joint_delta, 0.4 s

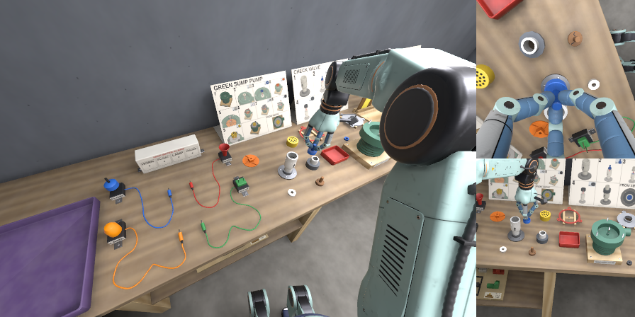R joints 15 22 79 2 70 -153, 510 -131 174, -1 0 -100, -75 67 1, 5, tips 0 -10 146, 10 6 146, -9 5 146. Torso joints 189. Camera 56 203 618, 68 -7 -73, -10 -100 0

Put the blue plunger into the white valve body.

R431491513491485562516t500522486i471484477m528484477
